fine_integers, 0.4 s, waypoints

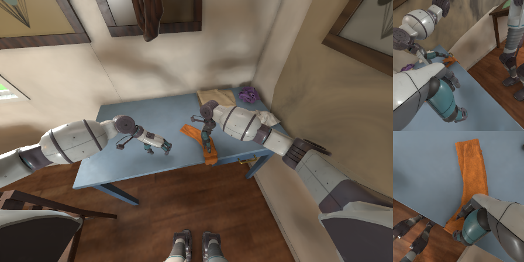R 501 -71 844, -79 -17 -59, 57 12 -81, 15, tips 21 40 153, 30 76 154, 6 76 154. L 470 217 871, -1 1 -100, -3 100 1, 62, tips 21 -17 154, 29 -99 155, 6 -99 155. Base. Head 0 52. Camera 101 1 1542, 61 0 -79, 0 -100 0
50087,-7132,84422,-15008,-18483,9445,1505,2137,4018,15321,2973,7553,15413,602,7573,15429,47047,21749,87055,541,-31285,-148,6213,2130,-1653,15353,2945,-9916,15494,579,-9898,15478,0,0,0,11,9085

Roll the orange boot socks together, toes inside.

51810,-6773,84786,-15907,-19568,8236,1494,2162,4049,15325,2978,7588,15424,610,7497,15442,47052,21736,87138,545,-31299,-150,6211,2104,-1671,15310,2941,-9912,15497,577,-9893,15483,9,-3,0,31,9085
